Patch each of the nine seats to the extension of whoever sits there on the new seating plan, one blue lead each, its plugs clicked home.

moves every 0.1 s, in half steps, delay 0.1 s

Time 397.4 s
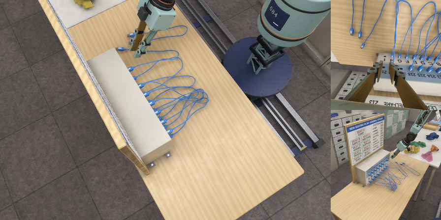C571 R464727401454586479542500409026e547548438

R479568596502520499500
R479568596503520500500
R480566593503518500500
R482564589503518500500
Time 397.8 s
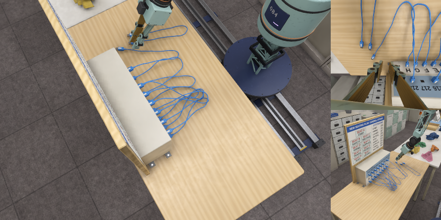C571 R460741421453587484530499405026e535558446

R483558580501516502500
R489552561501512502500
R492546543503508500500
R495536524
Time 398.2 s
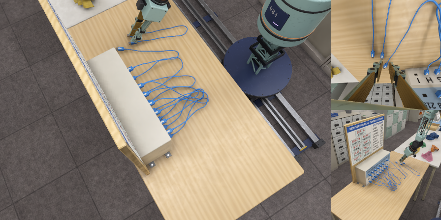C571 R457753436451587488521498402026e526567452

R497530510503504500500
R498518504
R500510500
hold
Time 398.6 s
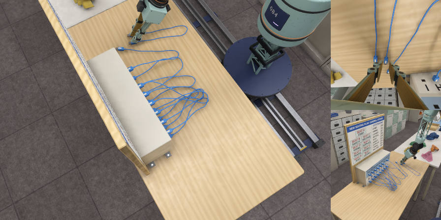C571 R456759439451587490519500402026e523570452

hold
hold
hold
R501514502500498500500
